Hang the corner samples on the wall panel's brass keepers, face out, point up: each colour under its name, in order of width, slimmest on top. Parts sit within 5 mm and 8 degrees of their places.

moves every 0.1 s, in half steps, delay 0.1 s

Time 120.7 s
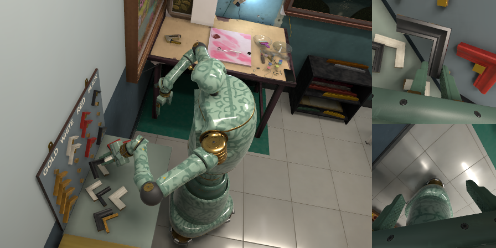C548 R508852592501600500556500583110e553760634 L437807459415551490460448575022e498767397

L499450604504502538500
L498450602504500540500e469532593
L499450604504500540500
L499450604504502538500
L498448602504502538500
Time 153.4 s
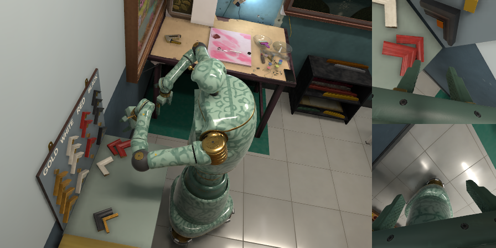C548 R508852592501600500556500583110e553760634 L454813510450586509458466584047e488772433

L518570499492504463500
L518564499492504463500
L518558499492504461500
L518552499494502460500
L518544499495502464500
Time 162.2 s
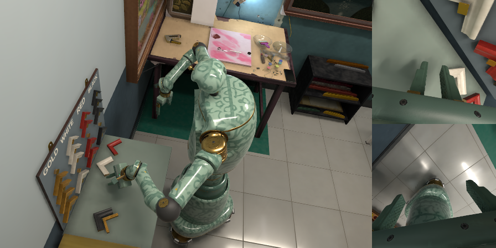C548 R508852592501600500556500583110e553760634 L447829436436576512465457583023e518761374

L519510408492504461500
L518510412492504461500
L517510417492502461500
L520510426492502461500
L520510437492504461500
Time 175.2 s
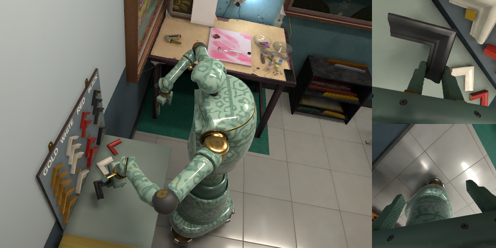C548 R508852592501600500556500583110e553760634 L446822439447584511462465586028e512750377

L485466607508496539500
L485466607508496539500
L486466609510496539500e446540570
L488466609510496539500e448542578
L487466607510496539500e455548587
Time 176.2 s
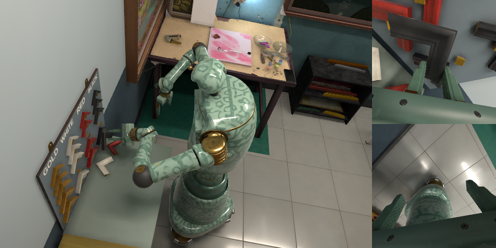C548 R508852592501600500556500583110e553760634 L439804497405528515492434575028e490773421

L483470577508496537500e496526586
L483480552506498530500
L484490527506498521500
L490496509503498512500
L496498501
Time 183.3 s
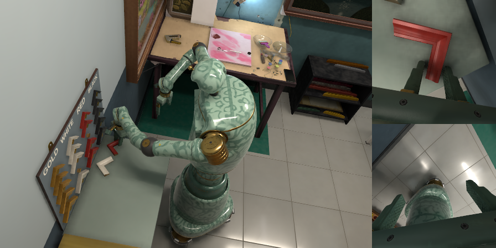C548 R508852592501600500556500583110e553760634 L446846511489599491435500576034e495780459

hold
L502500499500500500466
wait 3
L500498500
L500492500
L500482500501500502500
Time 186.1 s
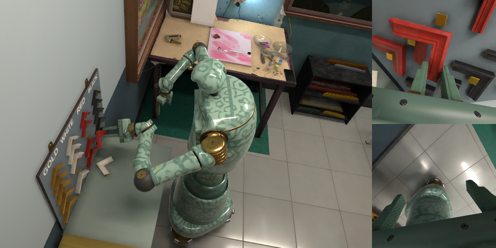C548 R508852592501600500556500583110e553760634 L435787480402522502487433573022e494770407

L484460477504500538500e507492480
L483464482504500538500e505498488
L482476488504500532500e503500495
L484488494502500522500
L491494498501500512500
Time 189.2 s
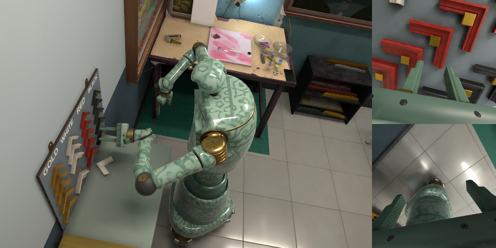C548 R508852592501600500556500583110e553760634 L433785476400510502495432573040e495769403

L523538502495498464500
L518542504495498464500
L514548507495498464500
L512550505493496465500e492500517
L508554506493496465500
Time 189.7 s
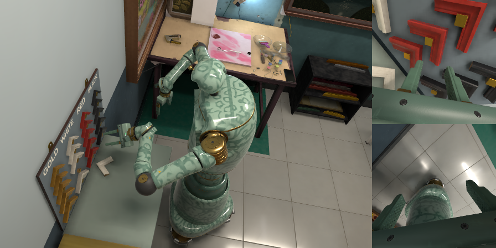C548 R508852592501600500556500583110e553760634 L439798477410545497469443576040e495771406

L504556507495498464500
L502558506495498464500
L502556508495498464500
L502556508494498462500
L500556508494498462500
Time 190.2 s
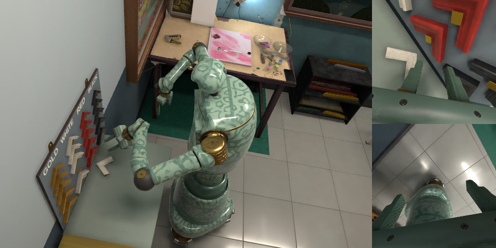C548 R508852592501600500556500583110e553760634 L439812478428569493453459578040e493772410

L500554506495498464500
L501552504495498464500
L503550505495498464500
L503546503495498466500
L505540503495498466500
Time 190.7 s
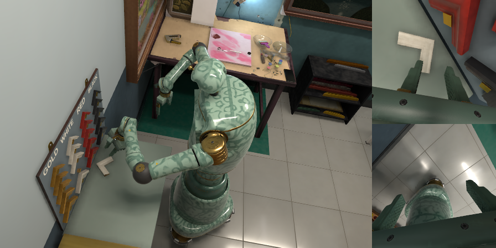C548 R508852592501600500556500583110e553760634 L439828480457589486440483578040e491773420

L506536500495498466500
L506530500497498472500
L504522499497498480500
L502510499497498488500
L500502500499500496500
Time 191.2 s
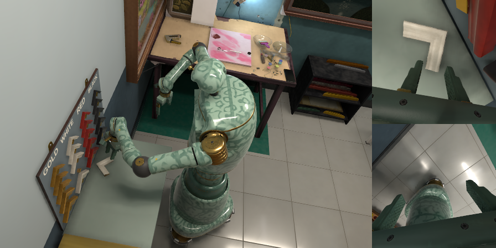C548 R508852592501600500556500583110e553760634 L441835480479596482437501577040e490774428

hold
hold
L497514497501498502500
L494530493
L495538495
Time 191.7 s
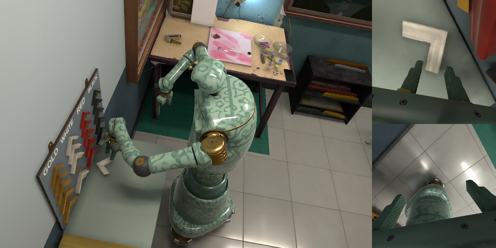C548 R508852592501600500556500583110e553760634 L440838479479596482436500577040e490776428

L499538498
L500530500
L500520500
L500510500
L502502499502498499500
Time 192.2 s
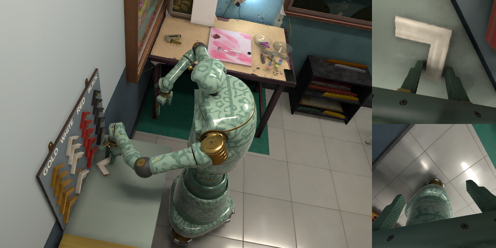C548 R508852592501600500556500583110e553760634 L439846479479596482436500577040e491779430

hold
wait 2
L500500500
L500500500500500500460
hold
hold
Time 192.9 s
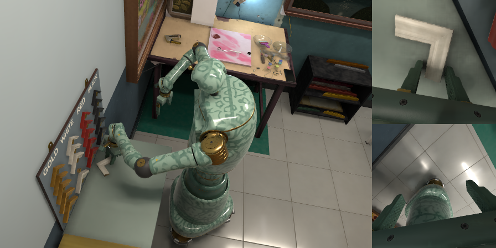C548 R508852592501600500556500583110e553760634 L439846479479596483436500577029e492779430

hold
L500494500
L500486500
L500474500499500504500
L500460500501500510500
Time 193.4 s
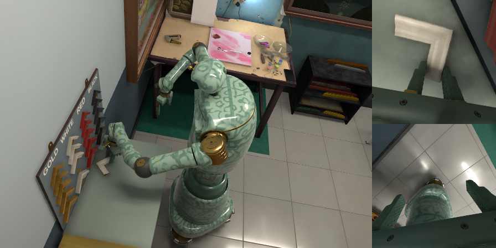C548 R508852592501600500556500583110e553760634 L439843479478596483436499577028e491778429

L503452495501502520500
L512452491504500530500
L518454483503500536500
L516454475503500536500
L509456471503500536500
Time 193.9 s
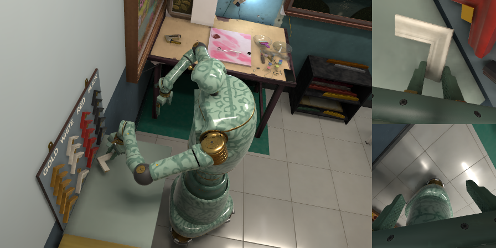C548 R508852592501600500556500583110e553760634 L442832477455588485439482577028e492776419

L503456466504500538500e515490446
L498458461502502539500
L493458456502502539500
L490460455504500538500
L488462454504500538500
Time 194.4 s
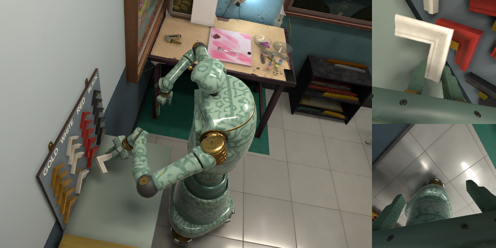C548 R508852592501600500556500583110e553760634 L441819465425565489452457576028e498774401

L483464453504500538500
L481464451504500538500
L479462452504500540500
L479464454504500540500
L478466456504500538500e525494469
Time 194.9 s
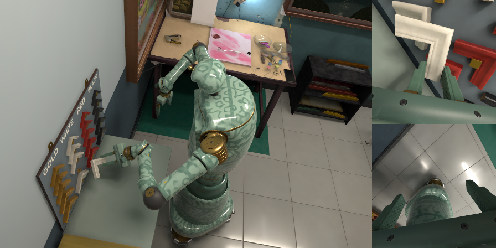C548 R508852592501600500556500583110e553760634 L436809453407535492471439574028e506774389

L479468458502500539500e520494474
L478468462503500541500
L479470466504500540500
L480472470504502540500
L481474476504502538500
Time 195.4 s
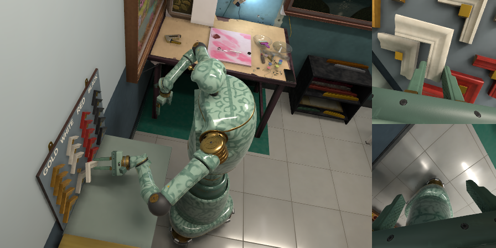C548 R508852592501600500556500583110e553760634 L430802443400501493495430572028e511775385

L481478484503500534500
L481486493503500528500
L487492497501500518500
hold
L500498500
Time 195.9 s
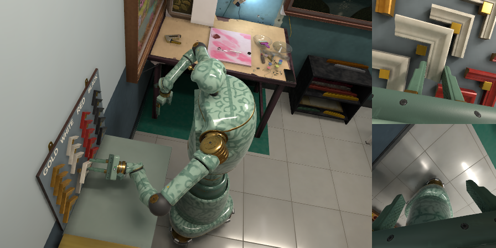C548 R508852592501600500556500583110e553760634 L426799441402480494510430570028e511778387

hold
hold
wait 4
L480502503e485494512
L460504504502498499500
L456504505
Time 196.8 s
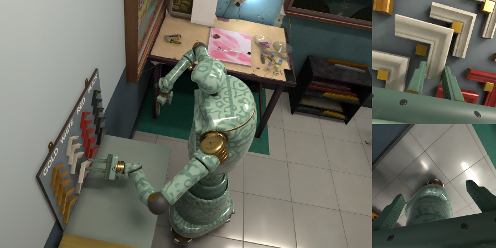C548 R508852592501600500556500583110e553760634 L422799442402480493510429570028e508777389

L468502504
L484504502
L494510500
L496514499
L496512499
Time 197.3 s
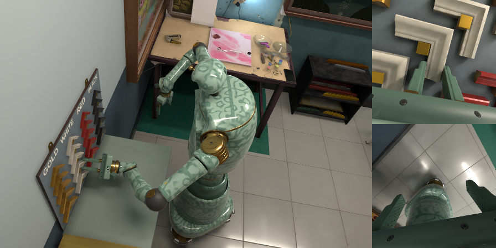C548 R508852592501600500556500583110e553760634 L418801442402480493509429570028e506778392

L496506499
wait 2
L498502501500500500510
L498500501
L500498500
L502498499
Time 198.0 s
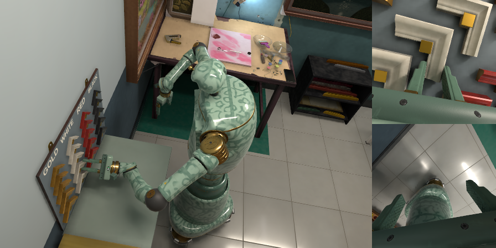C548 R508852592501600500556500583110e553760634 L418802442402480493509429570028e506779392

L510498499
L520498499
L534498495
L544494495
L550476493e519490472
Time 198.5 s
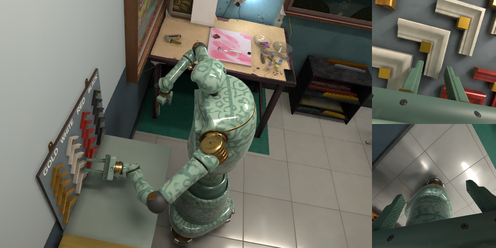C548 R508852592501600500556500583110e553760634 L424801442402481493509429570038e510779388

L550456493501500502540e518480468
L542450495501500502540
L534458495500500500540
L520476497500500500532
hold
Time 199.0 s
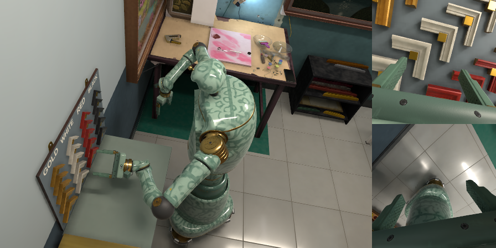C548 R508852592501600500556500583110e553760634 L434791440402481493509429570110e514775382

hold
hold
hold
hold
hold
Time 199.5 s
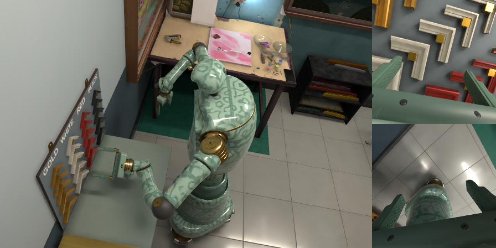C548 R508852592501600500556500583110e553760634 L434791440402480493509429570110e514775382

hold
hold
hold
hold
hold
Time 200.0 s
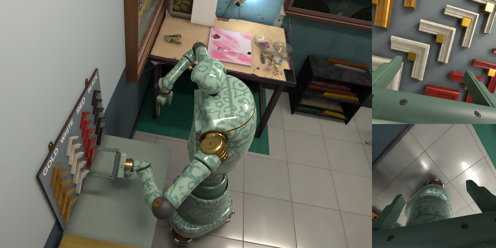C548 R508852592501600500556500583110e553760634 L434791440402480493509429570110e514775382

done
